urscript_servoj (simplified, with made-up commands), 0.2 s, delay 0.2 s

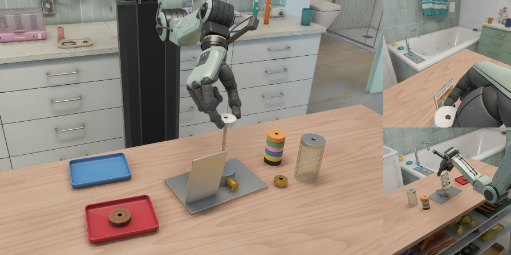R joints -5 20 95 -21 -72 72, 759 15 1035, 44 29 -85, 54 -84 -1, 25, tips 20 25 149, 20 85 150, 8 53 77, -14 52 68. Torso joints 769. Camera 1489 -292 1438, -84 26 -48, 28 96 3
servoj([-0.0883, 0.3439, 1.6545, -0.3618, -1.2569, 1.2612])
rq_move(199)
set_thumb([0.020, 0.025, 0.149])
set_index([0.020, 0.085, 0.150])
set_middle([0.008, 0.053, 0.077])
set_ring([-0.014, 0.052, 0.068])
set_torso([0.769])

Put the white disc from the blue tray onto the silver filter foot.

servoj([-0.0884, 0.3303, 1.6119, -0.3690, -1.2046, 1.2823])
rq_move(232)
set_thumb([0.020, 0.035, 0.147])
set_index([0.021, 0.075, 0.148])
set_middle([0.008, 0.054, 0.077])
